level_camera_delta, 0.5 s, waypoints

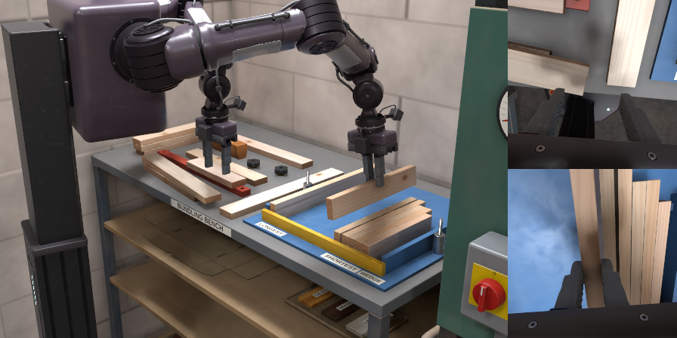R 278 563 1388, 11 99 -12, 65 -16 -74, 19. L -99 566 1507, 0 100 0, 67 0 -75, 59. Base. Camera 685, 0 36 93, 100 1 0

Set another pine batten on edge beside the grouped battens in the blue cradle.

R503500497499500499494 L500500499 B500500500
